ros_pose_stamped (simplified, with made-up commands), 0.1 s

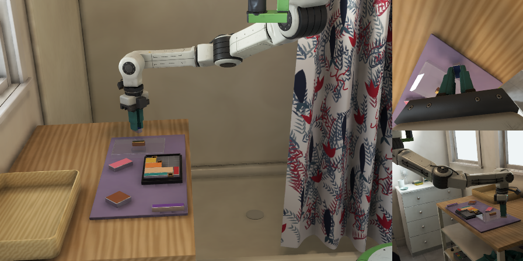R 886 -214 64, 0 0 -100, -56 -83 0, 16. Base. Camera 380 1523 792, 15 -91 -39, -99 -15 -4
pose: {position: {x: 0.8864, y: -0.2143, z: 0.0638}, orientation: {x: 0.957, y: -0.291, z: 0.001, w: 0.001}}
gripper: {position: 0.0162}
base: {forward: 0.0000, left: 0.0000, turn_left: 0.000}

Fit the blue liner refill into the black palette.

pose: {position: {x: 0.8716, y: -0.1824, z: 0.0784}, orientation: {x: 0.934, y: -0.357, z: 0.000, w: 0.001}}
gripper: {position: 0.0107}
